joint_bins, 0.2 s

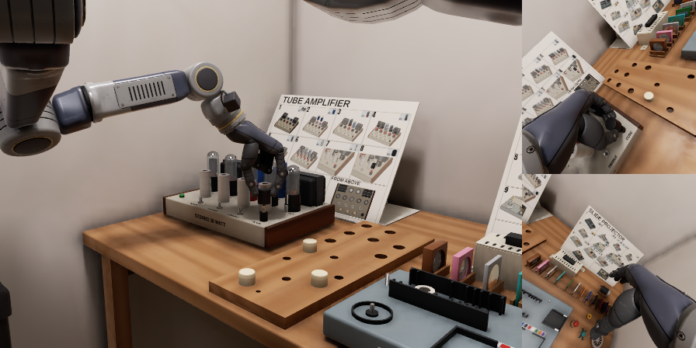R joints 65 79 -52 106 67 -98 27, 481 -313 332, 0 0 -100, 100 0 0, 96, tips 15 -12 123, 21 106 124, 4 106 125, -13 107 122, -28 104 102. L joints 69 58 -80 93 67 -63 -8, 516 265 110, -4 -7 -100, -90 44 0, 19, tips 14 -28 124, 24 -61 126, 6 -62 125, -10 -43 56, -22 -42 51. Torso joints 620. Base. Camera -147 -355 342, 71 67 -22, 69 -73 0

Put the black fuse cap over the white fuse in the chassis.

128 128 128 128 128 128 128 255 128 128 128 128 128 128 128 128 128 128 128 128 128 128 128 129 125 126 127 126 130 126 8 128 128 128 128 128 128 128 128 128 128 128 128 128 128 128 128 128 128 128
